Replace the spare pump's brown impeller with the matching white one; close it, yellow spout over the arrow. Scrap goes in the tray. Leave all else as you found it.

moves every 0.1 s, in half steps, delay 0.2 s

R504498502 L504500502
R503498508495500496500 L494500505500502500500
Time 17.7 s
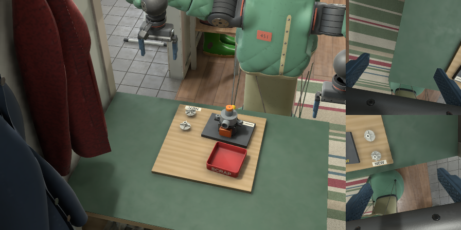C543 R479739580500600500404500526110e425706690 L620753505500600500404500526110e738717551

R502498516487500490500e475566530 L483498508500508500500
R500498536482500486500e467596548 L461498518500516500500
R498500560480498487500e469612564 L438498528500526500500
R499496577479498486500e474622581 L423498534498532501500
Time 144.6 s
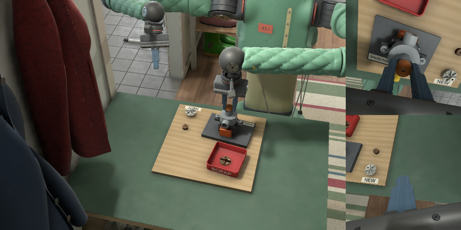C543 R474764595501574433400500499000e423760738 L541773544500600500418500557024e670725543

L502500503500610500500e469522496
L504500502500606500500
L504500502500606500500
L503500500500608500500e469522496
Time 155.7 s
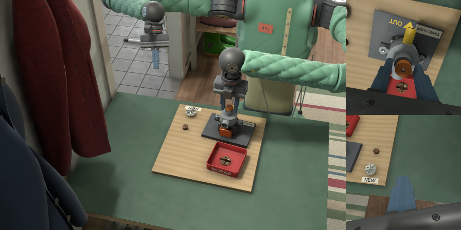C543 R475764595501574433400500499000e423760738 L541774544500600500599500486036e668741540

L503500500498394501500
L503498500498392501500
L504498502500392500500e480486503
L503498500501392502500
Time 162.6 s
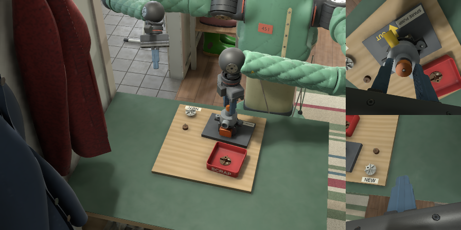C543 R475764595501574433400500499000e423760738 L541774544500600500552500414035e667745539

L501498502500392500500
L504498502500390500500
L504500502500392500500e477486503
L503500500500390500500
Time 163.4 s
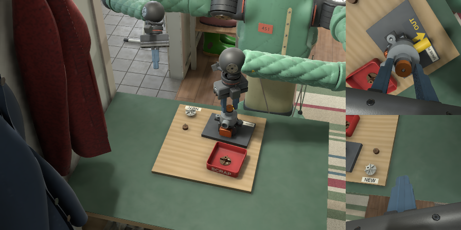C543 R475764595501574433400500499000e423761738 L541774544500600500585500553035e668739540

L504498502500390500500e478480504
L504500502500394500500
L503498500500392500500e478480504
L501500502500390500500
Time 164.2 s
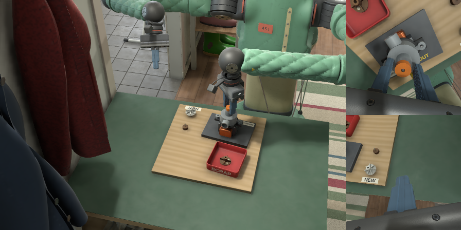C543 R475764595501574433400500499000e423760738 L541774544500600500443500582035e669730541

L504500502500392500500e476480505
L501498502500390500500
L501498502498394501500e476472508
L503500500500392503500
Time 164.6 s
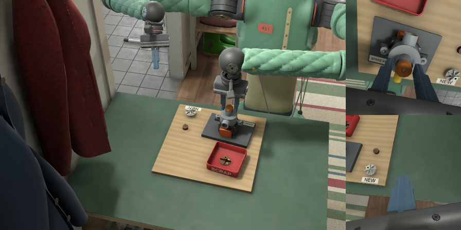C543 R475764595501574433400500499000e423760738 L541774544500600500401500515035e670725543

L504498502501390502500e476472508
L504500502500394500500
L501498502500404500500
L503498500500418500500e473480508
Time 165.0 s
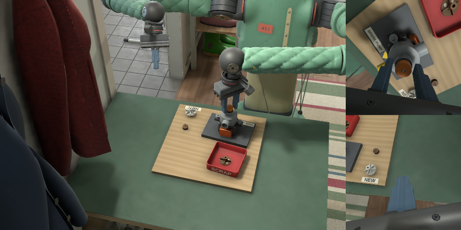C543 R475764595501574433400500499000e423760738 L541774544500600500421500439035e670718544

L503500500500452500500
hold
hold
L504498502498500501483
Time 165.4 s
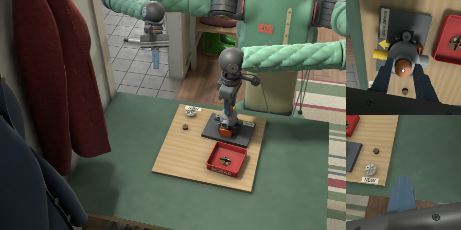C543 R475764595501574433400500499000e423761738 L541774544500600500458500409035e670715546

hold
hold
hold
L501498502500510500500
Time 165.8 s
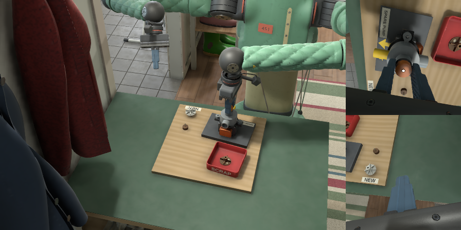C543 R475764595501574433400500499000e423761738 L541774544500600499458499409025e670715546

L501498502500542500493
L501498502500576500500e474524492
L502500503502596499500
L502500503502608499500e473532491
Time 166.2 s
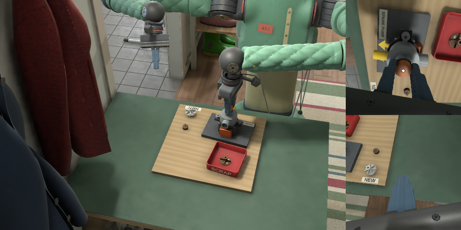C543 R475764595501574433400500499000e423761738 L541774544500600499440499420024e670718545

L502500503502610499500
L502500503502610499500e470530493
L502500503500610497500
L502500503499608498500
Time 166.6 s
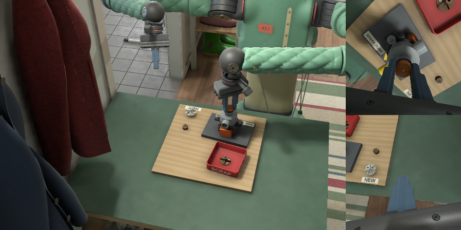C543 R475764595501574433400500499000e423761738 L541774544499600500401499485024e670724543

L502500503499608498500e468526494
L504500502499608498500
L504500502499608498500e469522496
L504500502499608498500
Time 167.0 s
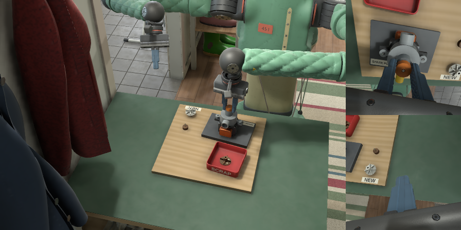C543 R475764595501574433400500499000e423761738 L541774544499600500422499562024e670730541

L504500502499608498500e470518498
L504500502499610498500
L504500502497608500500
L504500502497608500500e470518498
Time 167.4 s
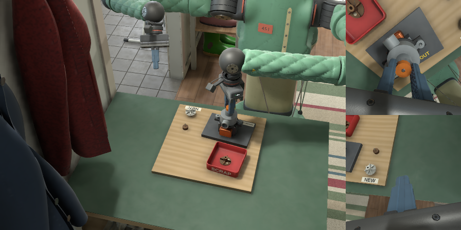C543 R475764595501574433400500499000e423761738 L541774544500600501491499600024e669734541

L504500502498608501500
L504500502498602501500e476516498
L504498502500482500500
hold
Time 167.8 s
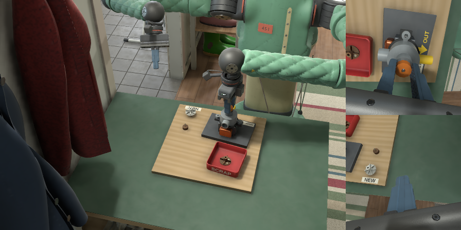C543 R475764595501574433400500499000e423760738 L541774544500600500571500571024e668738540

hold
hold
hold
L504498502500500500500
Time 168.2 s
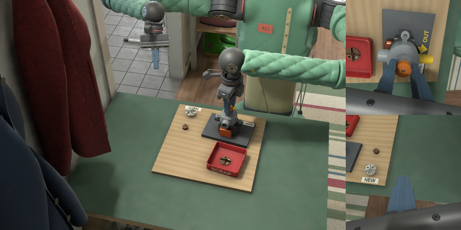C543 R475764595501574433400500499000e423760738 L541774544500600500552500586024e668737540

hold
hold
hold
L504498502500500500516
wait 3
L501500502500500500540
L501492502500498500540
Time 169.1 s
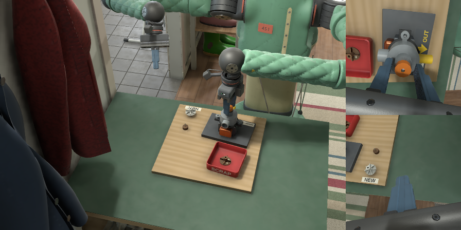C543 R475764595501574433400500499000e423760738 L541774544500600500552500586040e669737540

L503478500500498500540
L503452500500498500530
L503432500
L503418500e467456510
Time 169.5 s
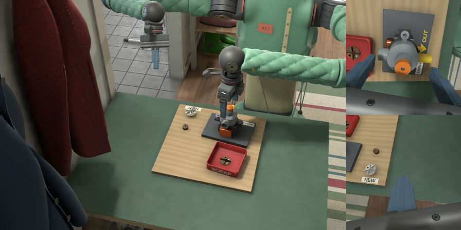C543 R474764595501575433400500499000e423760738 L541771544500600500551500586110e668735540

L503412500e472434516
L503420500e476420521
L504432502e475436520
L504452502e471466512
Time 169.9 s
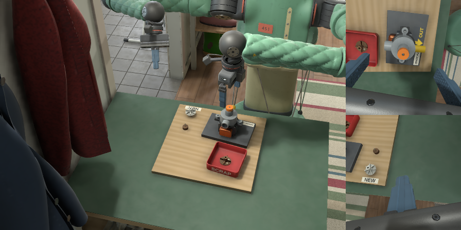C543 R475764595501574433400500499000e423760738 L541753544500600500550500586110e667722544

L503472500
L501486502
hold
hold
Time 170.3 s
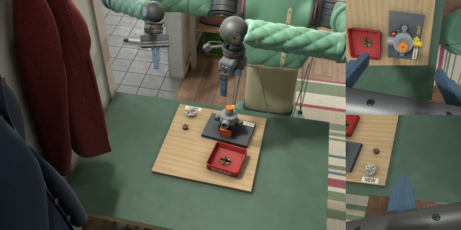C543 R475764595501574433400500499000e423760738 L541744544500600500550500586110e667717545

hold
hold
hold
hold
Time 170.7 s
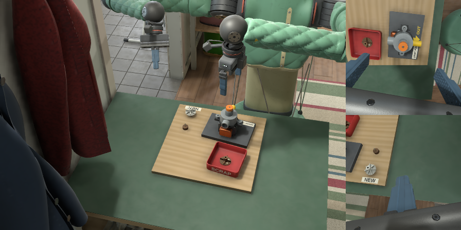C543 R475764595501574433400500499000e423760738 L541744544500600500550500586110e667717545

hold
hold
hold
hold
